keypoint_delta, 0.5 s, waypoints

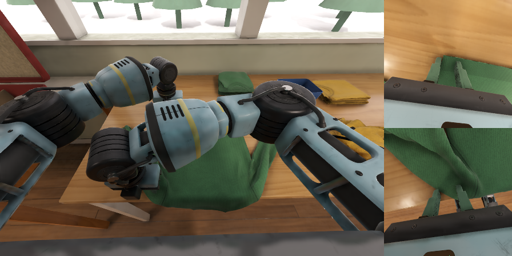R -135 407 109, 0 100 0, 100 0 1, 36. L -93 405 413, 0 100 0, 100 0 2, 30. Base. Head -1 50. Camera 422, 0 76 65, 100 0 0

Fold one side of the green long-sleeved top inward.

R505504500515501500483501500 L503505500484501499517500500 B500500500
